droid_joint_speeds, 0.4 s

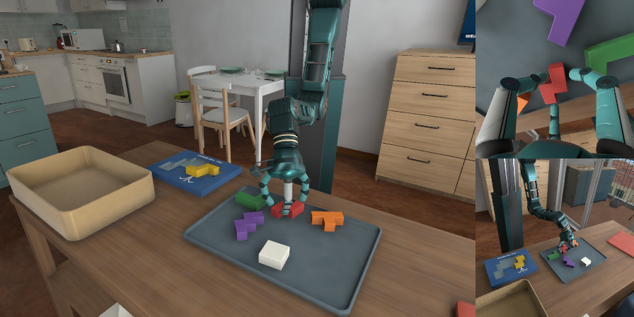R joints 23 10 98 20 -73 150, 477 -131 36, 0 0 -100, -99 -11 0, 65, tips 0 -24 153, 32 18 152, -54 31 152. Torso joints 695. Base. Camera 1151 -173 475, -90 -10 -42, -10 99 -2

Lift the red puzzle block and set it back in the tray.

[0.00, 0.06, 0.23, -0.02, -0.27, 0.10, 0.56, 0.000, 0.000, 0.000, 0.000, 0.000, 0.000, 0.000, 0.000, 0.000, 0.000, 0.000, 0.000, 0.000]
